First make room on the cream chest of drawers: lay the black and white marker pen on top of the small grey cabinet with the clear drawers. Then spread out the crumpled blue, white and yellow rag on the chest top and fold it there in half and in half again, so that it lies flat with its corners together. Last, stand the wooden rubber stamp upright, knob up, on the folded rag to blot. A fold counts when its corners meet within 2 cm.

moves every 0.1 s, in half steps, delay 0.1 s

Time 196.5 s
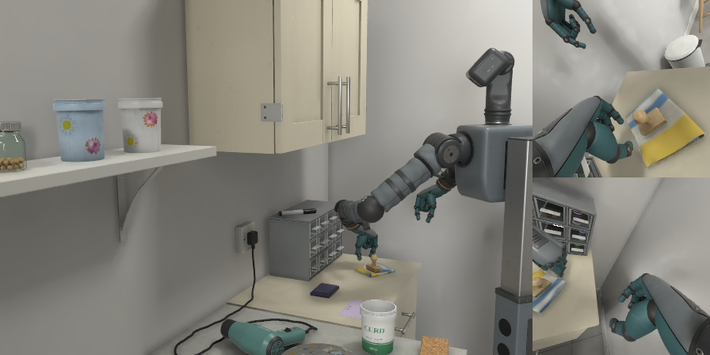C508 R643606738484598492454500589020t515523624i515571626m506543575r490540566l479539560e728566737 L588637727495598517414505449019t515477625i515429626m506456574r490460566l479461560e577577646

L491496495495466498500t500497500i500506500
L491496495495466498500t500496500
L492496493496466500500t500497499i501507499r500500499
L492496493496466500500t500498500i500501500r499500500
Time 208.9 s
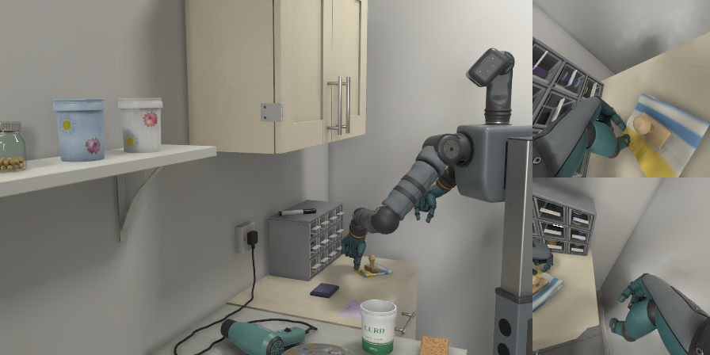C508 R643606738484598492454500589020t515523624i515571626m506543575r490540566l479539560e728566737 L579644721493600496502496400004t515467624i516439625m507457570r490459562l479460556e585582633

L502484499r500500502
L502478499r500500502
L502474499r500500502
L504474498
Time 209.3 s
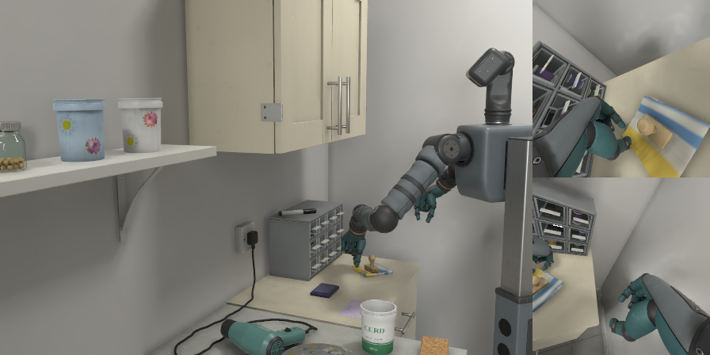C508 R643606738484598492454500589020t515523624i515571626m506543575r490540566l479539560e728566737 L579640721493600496502496400007t515469624i515437626m506457574r490459564l478461560e584581633

L504484498
L502494499r500501501
hold
hold
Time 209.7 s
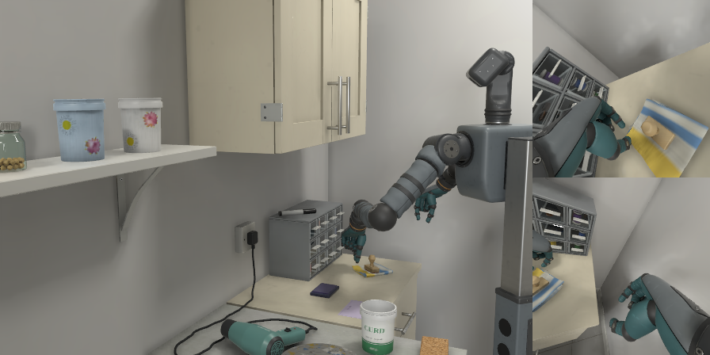C508 R643606738484598492454500589020t515523624i515571626m506543575r490540566l479539560e728566737 L579637721493600496502496400008t515469624i515437626m506457574r490459565l478461560e583580632

L507482497506498499500t500503500i500497500
L510464493513496498500t500509500i500491500
L516456488519494498500t500514500i500486500
L524458484521492497500t500512500i500487500
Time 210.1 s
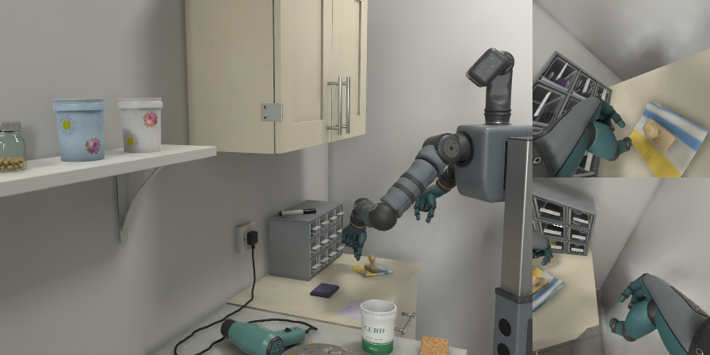C508 R643606738484598492454500589020t515523624i515571626m506543575r490540566l479539560e728566737 L580633720494600501503501400012t515472624i516434626m506457574r490460566l478461560e583579629

L536468478521492497500
L542480473521492497500
L542490471519492498500
L537498476517492498500
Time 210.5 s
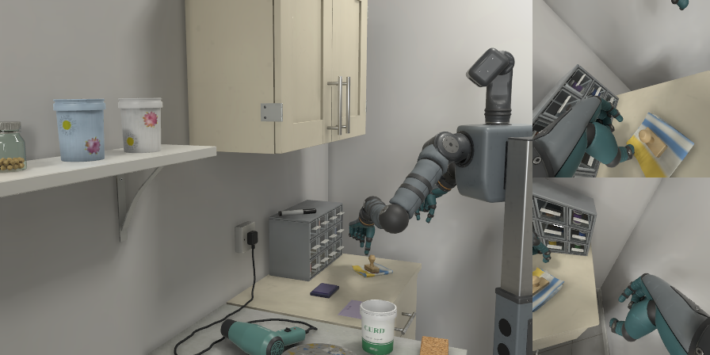C508 R643606738484598492454500589020t515523624i515571626m506543575r490540566l479539560e728566737 L587626717496599516509517402030t515484624i516422626m506457574r490460566l478461560e589579618

L525510488513496498500
L513522498506498499500
L504528505
L503528505
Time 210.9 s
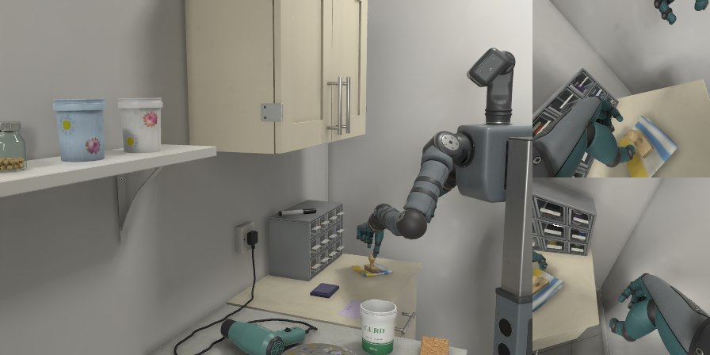C508 R643606738484598492454500589020t515523624i515571626m506543575r490540566l479539560e728566737 L592628714497597525513526404030t515484624i515421626m506457574r490460566l478461560e598581612

L503526505
L502524504
L501512502
hold
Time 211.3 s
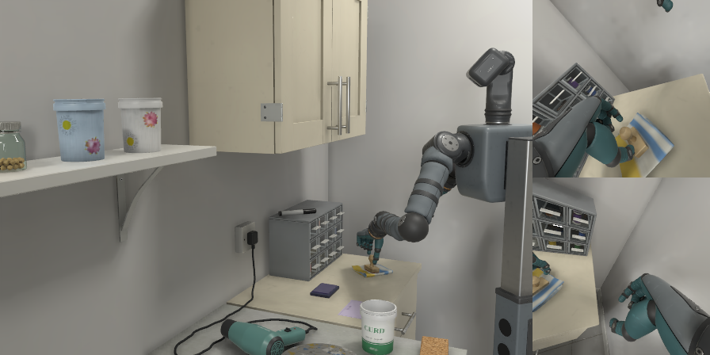C508 R643606738484598492454500589020t515523624i515571626m506543575r490540566l479539560e728566737 L592634715497597525513526404030t515484624i515421626m506457574r490460566l478461560e600584614

hold
L502500499t500497500i500503500
L502502499t500491500i500508500
Lt500488500i500512500
Lt500489500i500512500
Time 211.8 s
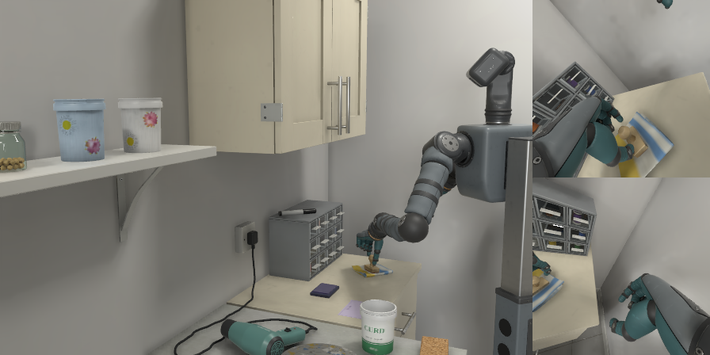C508 R643606738484598492454500589020t515523624i515571626m506543575r490540566l479539560e728566737 L592635715497597525513525404026t515481624i516424626m506457574r490460566l478461560e600584614

Lt500490500i500513500
Lt500492500i500506499
Lt500502500i500502499
Lt500496498i501507497m500500499r500500499l501500499
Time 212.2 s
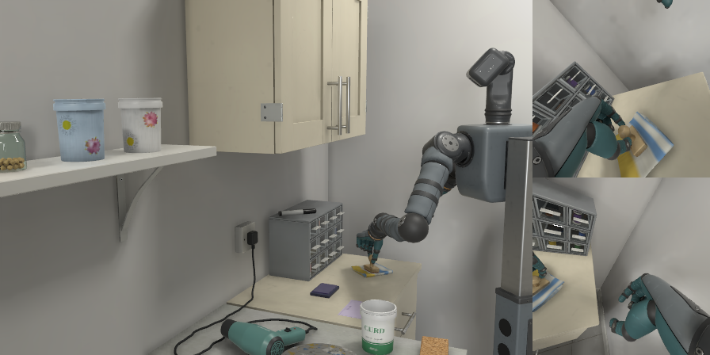C508 R643606738484598492454500589020t515523624i515571626m506543575r490540566l479539560e728566737 L592635716497597525513525404009t515471625i515436626m506457574r490460566l478461560e600584614

Lt501490496i502514496m500500497r500500497l501500497
Lt501483495i502517495
Li502515495m500500497r500500497
Lt501484495m500500497r500500497l501499497
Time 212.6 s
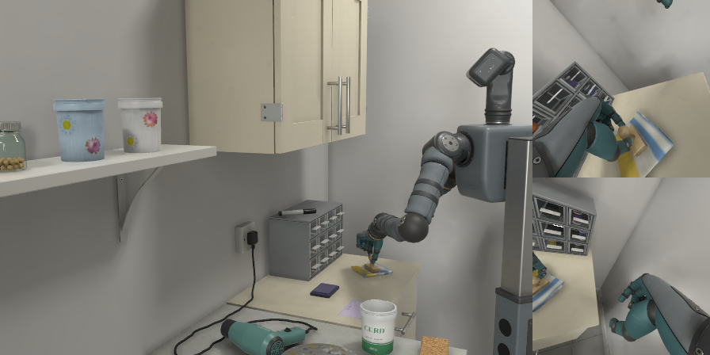C508 R643606738484598492454500589020t515523624i515571626m506543575r490540566l479539560e728566737 L592635716497597525513525404007t515470624i516440625m506457572r490460564l479461557e600584614

Lt501493498i501506498m500500497
Li501506498m500500497r500500497
Lt499508504i498491504m500500505r500500505l500501504
Lt500505503i499493503
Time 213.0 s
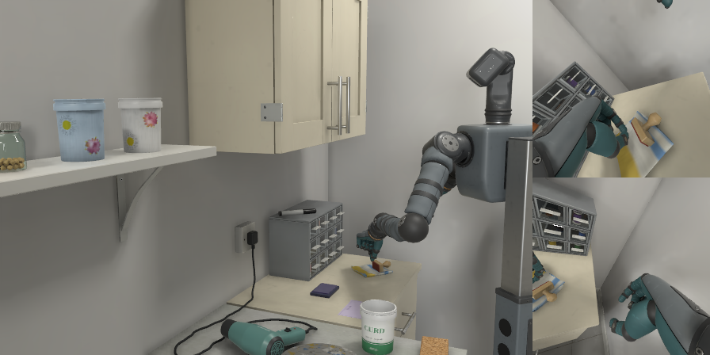C508 R643606738484598492454500589020t515523624i515571626m506543575r490540566l479539560e728566737 L592635716497597525513525404000t516460621i517449622m506456568r490460561l479460555e600584614

Lt500497500i500501500m500500503r500499503l500500503
Lt500501501i500497501m500500502r500500502l500500501
L502492499i499497501r500500501l500500501
L503474496l500500501
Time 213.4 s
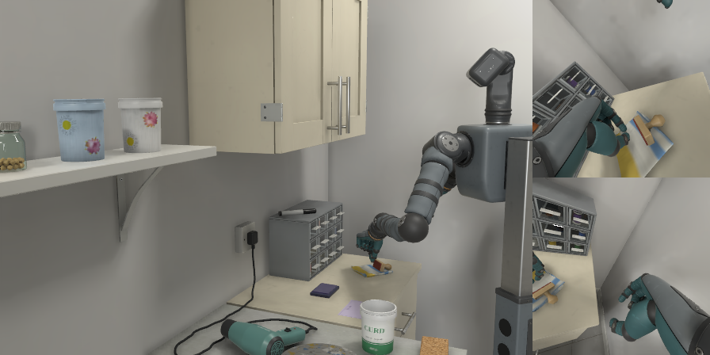C508 R643606738484598492454500589020t515523624i515571626m506543575r490540566l479539560e728566737 L592635716497597525513525404000t516462623i517446624m506457573r490460565l479461559e600584614

L503472496
Li500499500
L502496499
hold
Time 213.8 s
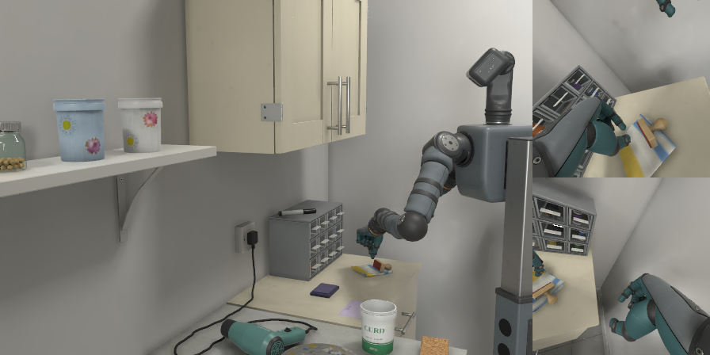C508 R643606738484598492454500589020t515523624i515571626m506543575r490540566l479539560e728566737 L592631715497597525513525404001t515465625i516441625m506457574r490460566l479461560e599583614

Lt500501500i500498500
L507500501496498506500t500507500i499493500
L514500502494496514500t500512500i499487500
L520500506489494523500t500517499i499483500
L523500507485494529500t500518499i500482500
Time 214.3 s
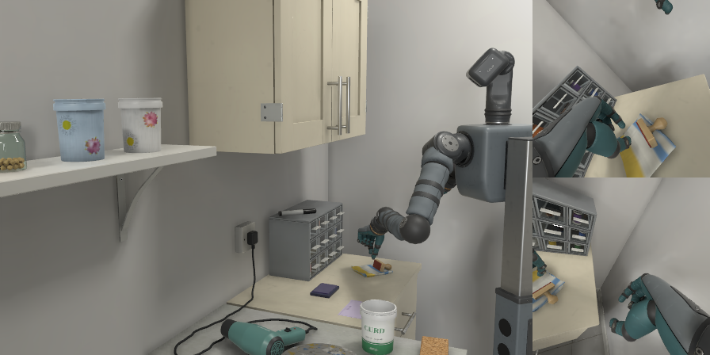C508 R643606738484598492454500589020t515523624i515571626m506543575r490540566l479539560e728566737 L593631716492597523514524404010t515471625i515435625m506457574r490460566l479461560e602586615

L524498508484492532500t500519500i500482500
L524500508484492532500t500513500
L524500508484492532500
L523500507484492532500
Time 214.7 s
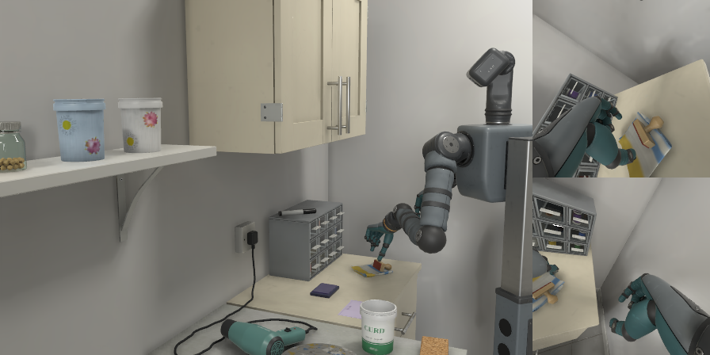C508 R643606738484598492454500589020t515523624i515571626m506543575r490540566l479539560e728566737 L597631717469594511515516402042t515492625i515413625m506457574r490460566l479461560e616594621

L523502507484492532500e534520539
L521502507483492535500e507516543
L521500507483492535500e494514547
L521502507484492532500e489512552
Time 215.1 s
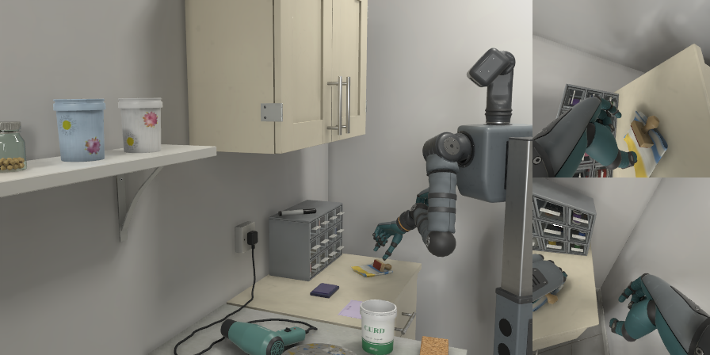C508 R644606738484598492454500589020t515523624i515571626m506543575r490540566l479539560e728566737 L601631718446584498518509402045t515495624i515412625m506457574r490460566l479461560e623599629

L521502507484492532500e487510555
L520504508484492532500e488510559
L514508506487492528500e492506553
L508512503491494522500e500504538
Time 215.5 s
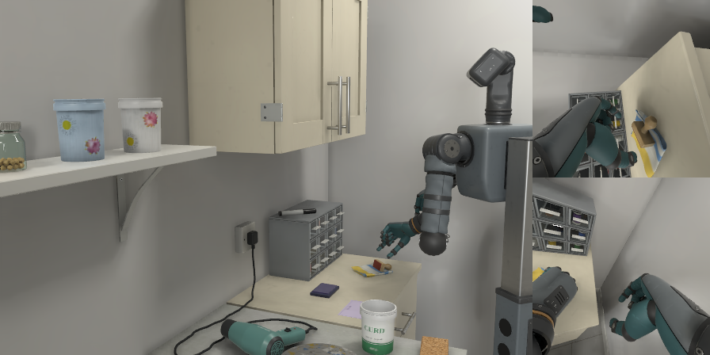C508 R644606738484598492454500589020t515523624i515571626m506543575r490540566l479539560e728566737 L605631720428567485523502403046t515495624i515412625m506457574r490460566l479461560e621601641

L499522498493496512500e501502520
L491530495496498506500e489500510
L486532494e484498503
L484532494
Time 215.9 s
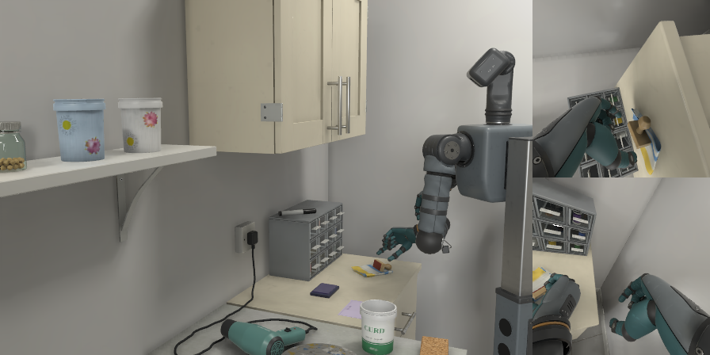C508 R644606738484598492454500589020t515523624i515571626m506543575r490540566l479539560e728566737 L604635720421557479526500403046t515495624i515412625m506457574r490460566l479461560e620602646

L486530494
L488528493
L491516495
hold
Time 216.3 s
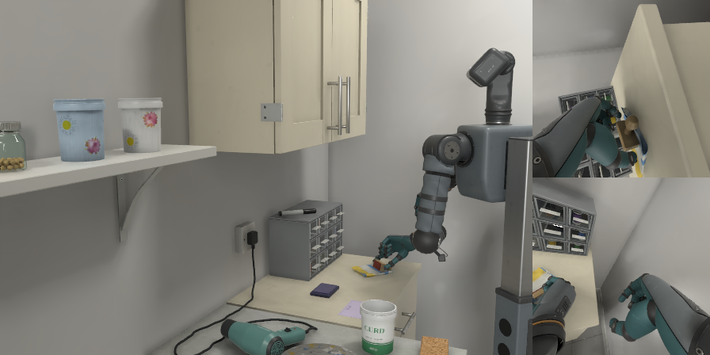C508 R644606738484598492454500589020t515523624i515571626m506543575r490540566l479539560e728566737 L601642719421557479526500403046t515495624i515412625m506457574r490460566l479461560e618601645

hold
L502500499
hold
Lt500496500i500502500
Lt500491500i500508500
Lt500487500i500512500
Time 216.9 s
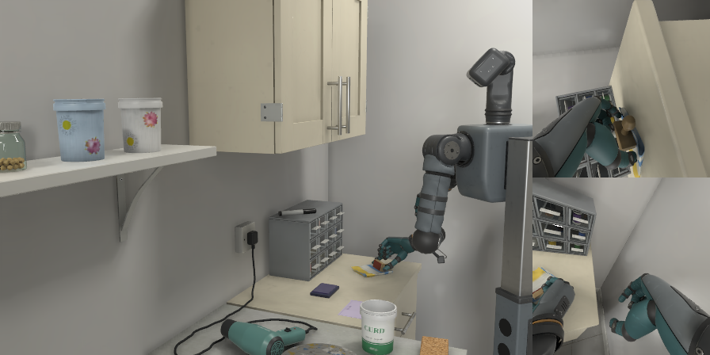C508 R644606738484598492454500589020t515523624i515571626m506543575r490540566l479539560e728566737 L601643719421557479526500403043t515493624i515413625m506457574r490460566l479461560e618601645

Lt500488500i500512500
Lt500498500i500502500
Lt501491499i501509499m500500498r500500498l500500498
Lt502482497i502518497m500500497r500500497l501500497
Lt502478496i502522496m500500497
Lm500500497r500500497l501499497
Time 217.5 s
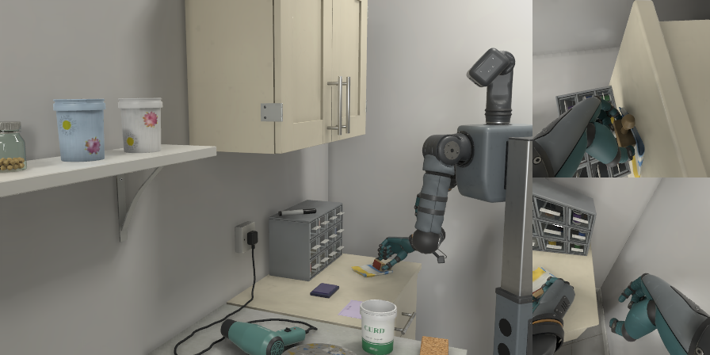C508 R644606738484598492454500589020t515523624i515571626m506543575r490540566l479539560e728566737 L601643719421557479526500403031t515485624i515421625m506457573r490460564l479461558e618601645

Lt501476495i502524495m500500497r500500497
Lm500500497l500500498
Lm500500497r500500497l500500498
hold
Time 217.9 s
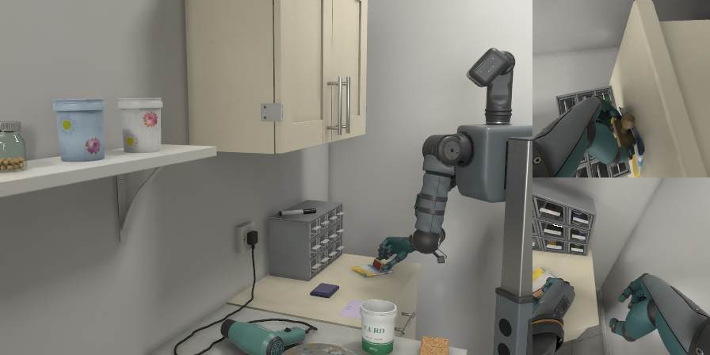C508 R644606738484598492454500589020t515523624i515571626m506543575r490540566l479539560e728566737 L601643719421557479526500403030t515484624i514421625m506457569r490460561l479460555e618601645

Lm500500497r500499497l500499498
hold
Lm500500497l500499498
Lr499499498
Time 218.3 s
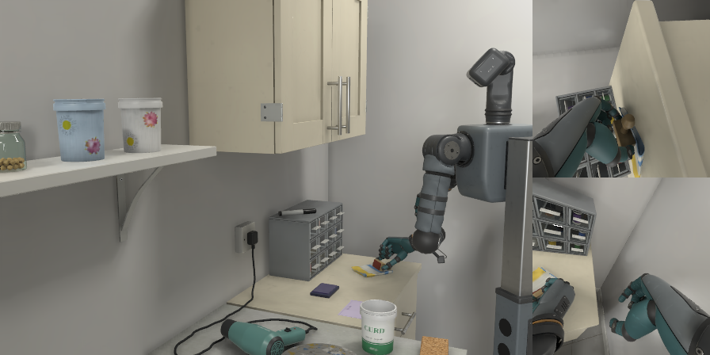C508 R644606738484598492454500589020t515523624i515571626m506543575r490540566l479539560e728566737 L601643719421557479526500403030t515484624i514421625m506456566r490459558l479460553e618601645

hold
Li503525495m500499499l500499499
L501498497t501477495r500498499
L501482497
L499460498
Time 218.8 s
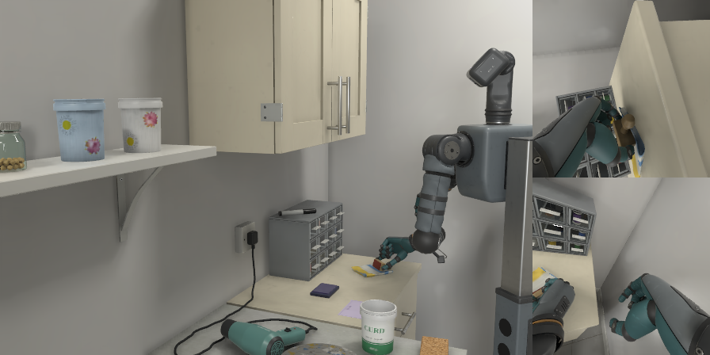C508 R644606738484598492454500589020t515523624i515571626m506543575r490540566l479539560e728566737 L601642719421557479526500403031t515484624i514421625m506456563r490458556l478458551e618601645

L497448495500500496500
L497446490502500490500
L493460481505500482500
L488480475508500474500
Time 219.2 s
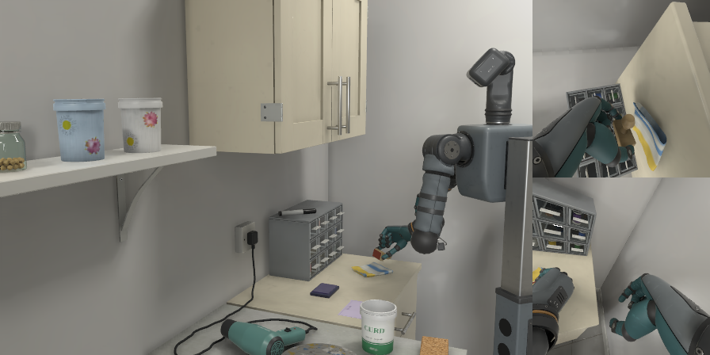C508 R644606738484598492454500589020t515523624i515571626m506543575r490540566l479539560e728566737 L600632718424562480525500403031t515484624i514421625m506456563r490457556l478458551e617601643

L484492472509500469500
L484494472510500466500
L483496470511498464500e461476456
L485498469510498464500
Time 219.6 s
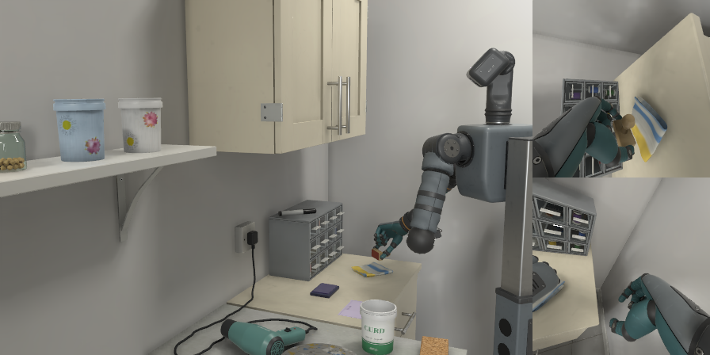C508 R643606738484598492454500589020t515523624i515571626m506543575r490540566l479539560e728566737 L597631712442580485525500403031t515484624i514421625m506456563r490457556l478458551e611598634

L486498471510500464500
L486498471510500466500
L484498472510500466500
L485500474510500464500
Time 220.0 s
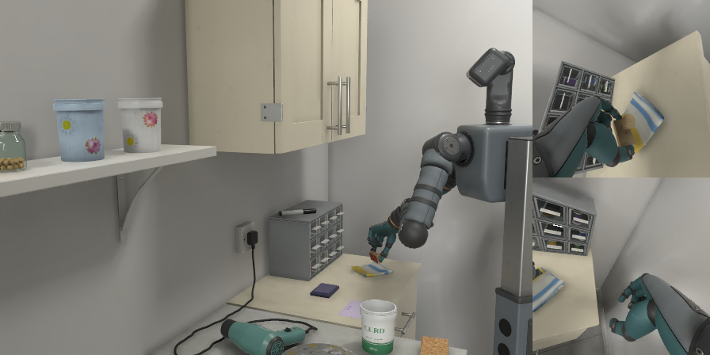C508 R643606738484598492454500589020t515523624i515571626m506543575r490540566l479539560e728566737 L595631706465593491525500403031t515484624i514421625m506456563r490457556l478458551e602590623

L487500473511500464500t500477495m500499499
L487500473511498464500
L486500471510498464500
L486500471510500464500
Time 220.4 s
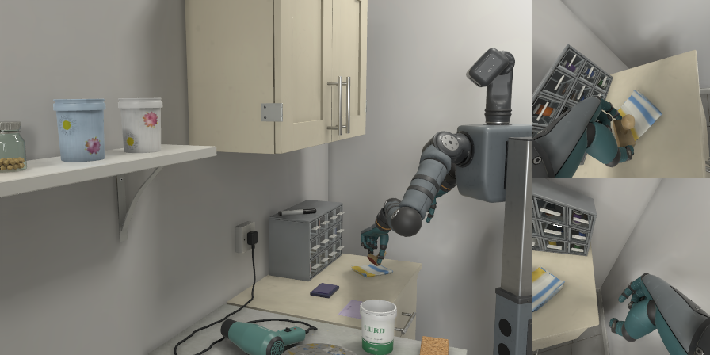C508 R643606738484598492454500589020t515523624i515571626m506543575r490540566l479539560e728566737 L592631701492600498526500403031t514484624i514421625m506455562r490457556l478458551e595579613

L487502473510500464500
L487502473510500466500
L488500475510500466500
L491500476509500469500e459434502
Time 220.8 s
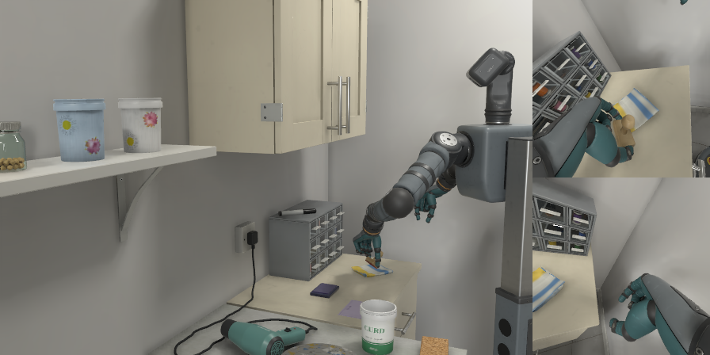C508 R643606738484598492454500589020t515523624i515571626m506543575r490540566l479539560e728566737 L589632695519598505525500403031t513484624i514421625m506455562r490457556l478458551e587565607

L490500478509500472500e469450506
L490502478508498474500e486474502
L489502481507498477500e510508493
L490502478508500474500e539544484
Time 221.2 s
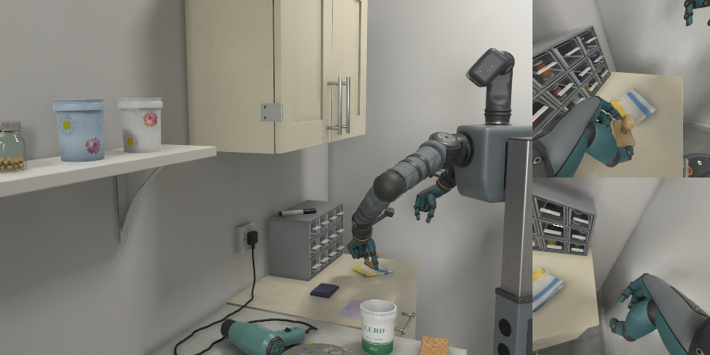C508 R643606738484598492454500589020t515523624i515571626m506543575r490540566l479539560e728566737 L587632691538592510526499403031t513484624i514421625m506455562r490457556l478458551e581554607

L491500476509500469500e547558486
L491504473510500466500
L491508476509502469500
L493516481507502477500
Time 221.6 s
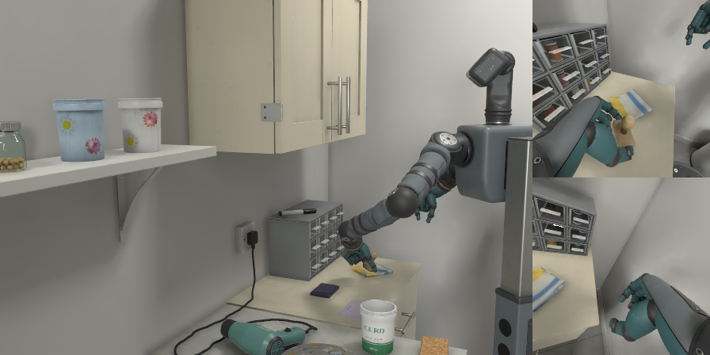C508 R643606738484598492454500589020t515523624i515571626m506543575r490540566l479539560e728566737 L585633686558580515526500403031t513484624i514421625m506455562r490457556l478458551e589564604

L498528487505500487500
L501536493502500495500
L503536496
L502526499500500500500
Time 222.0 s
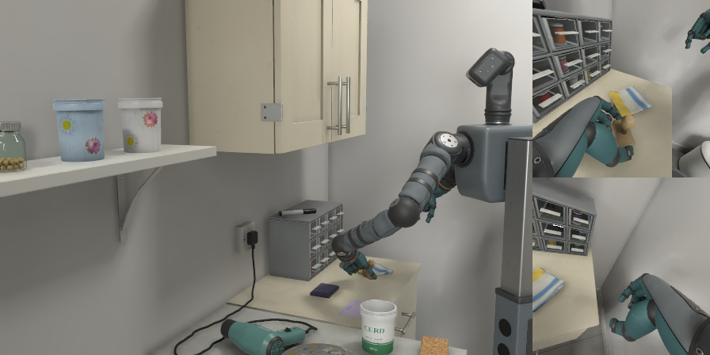C508 R643606738484598492454500589020t515523624i515571626m506543575r490540566l479539560e728566737 L584639684566573517525500403031t513484624i514421625m506455562r490457556l478458551e592571608

hold
L502500499t503477495
hold
hold
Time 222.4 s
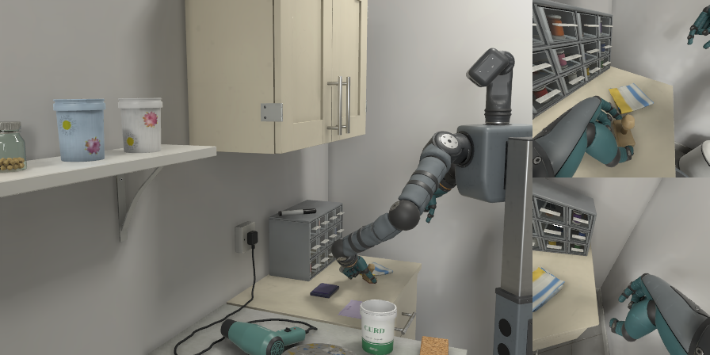C508 R643606738484598492454500589020t515523624i515571626m506543575r490540566l479539560e728566737 L584642684566573517525500403031t514484624i514421625m506455562r490457556l478458551e592574609

L502504499
L502510499
L504512498
L504510498
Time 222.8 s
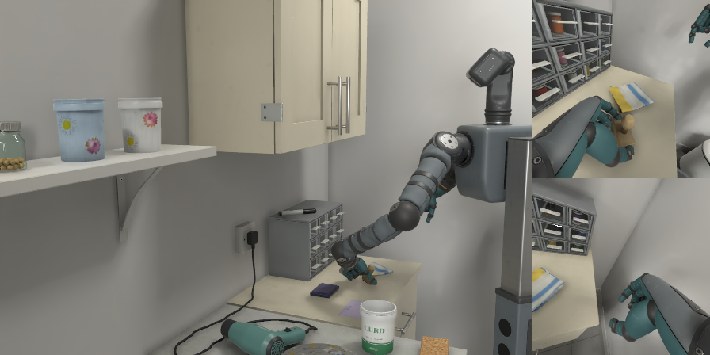C508 R643606738484598492454500589020t515523624i515571626m506543575r490540566l479539560e728566737 L584643684566573517525500403031t514484624i514421625m506455562r490457556l478458551e592574610

L502506499
hold
hold
Lt501482497i502518497
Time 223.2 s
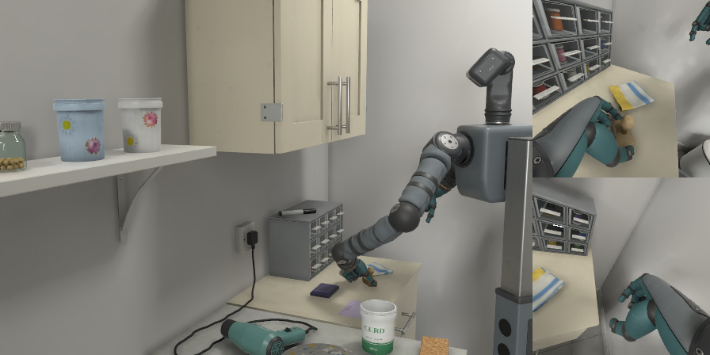C508 R643606738484598492454500589020t515523624i515571626m506543575r490540566l479539560e728566737 L584644684566573517525500403031t514484624i514421625m506455562r490457556l478458551e593576610

Lt500494500i501506500
Lt500501500i500499500
Lt500501500i500499500
Lt500501500i499498500
Lt500502500i500498500
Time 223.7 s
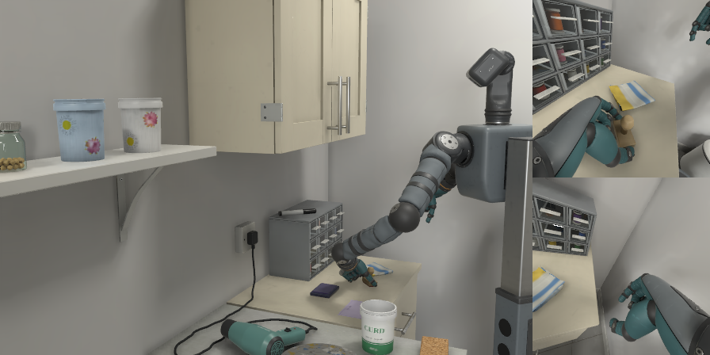C508 R643606738484598492454500589020t515523624i515571626m506543575r490540566l479539560e728566737 L584644684566573517525500403034t514486624i515419625m506455562r490457556l478458551e593576610

Lt500505500i500495500m500501502r500501501l500501501
Lt501504500m500501505r500501502
Li501498500m500501506r500502506l501502505
Lm500500506r500501504l501501504
